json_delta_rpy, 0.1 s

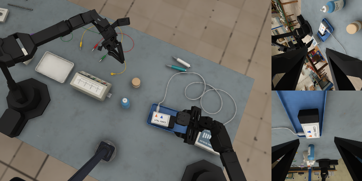R 237 -240 125, -9 55 -83, -99 -17 -1, 65. L 365 79 248, -37 -78 -51, 57 24 -78, 34. Camera 45 -130 1106, 25 12 -96, 43 -90 0

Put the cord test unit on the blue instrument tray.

{}
